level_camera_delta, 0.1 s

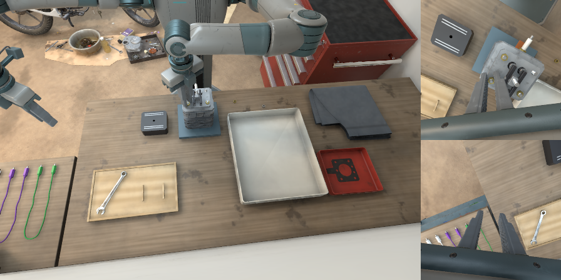R -513 587 355, 0 100 0, 91 0 -41, 33. L -74 629 466, 0 100 -1, 74 0 67, 14. Base. Camera 813, 2 90 44, 100 -2 0

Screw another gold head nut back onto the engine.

R500500500 L499501500500488500515 B500500500
